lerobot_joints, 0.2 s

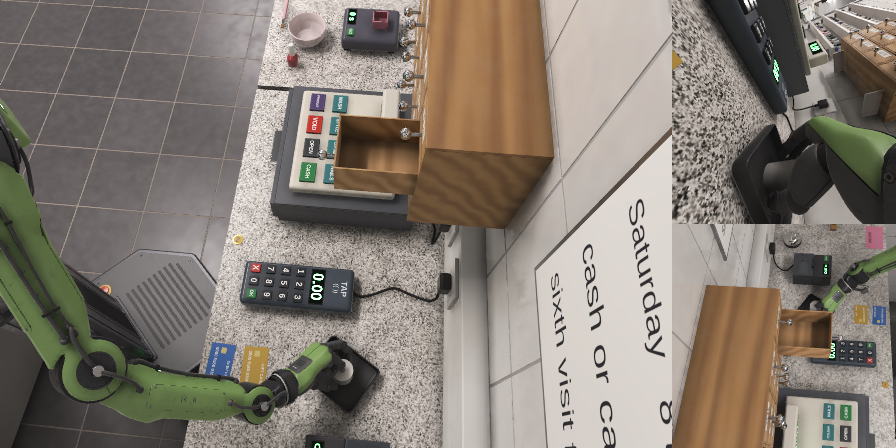R joints -26 56 54 27 15, 326 -647 907, 40 -49 -77, 88 43 19, 44, tips 15 17 125, 24 74 125, 7 79 125, -11 43 56. Torso joints 878. Camera 221 -789 2011, 26 33 -91, 77 -63 -1
{"j1.pos": -25.6, "j2.pos": 55.8, "j3.pos": 54.1, "j4.pos": 26.9, "j5.pos": 15.3, "grip.pos": 46, "thumb_x.pos": 14.6, "thumb_y.pos": 17.1, "thumb_z.pos": 124.7, "index_x.pos": 24.1, "index_y.pos": 73.6, "index_z.pos": 125.4, "middle_x.pos": 6.6, "middle_y.pos": 78.8, "middle_z.pos": 125.3, "ring_x.pos": -10.7, "ring_y.pos": 43.0, "ring_z.pos": 56.0, "t1.pos": 878.3}

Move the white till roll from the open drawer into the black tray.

{"j1.pos": -25.6, "j2.pos": 55.9, "j3.pos": 54.1, "j4.pos": 27.0, "j5.pos": 15.3, "grip.pos": 54, "thumb_x.pos": 14.6, "thumb_y.pos": 13.3, "thumb_z.pos": 124.7, "index_x.pos": 24.2, "index_y.pos": 79.7, "index_z.pos": 125.4, "middle_x.pos": 6.6, "middle_y.pos": 79.9, "middle_z.pos": 125.3, "ring_x.pos": -10.2, "ring_y.pos": 40.4, "ring_z.pos": 62.6, "t1.pos": 878.3}
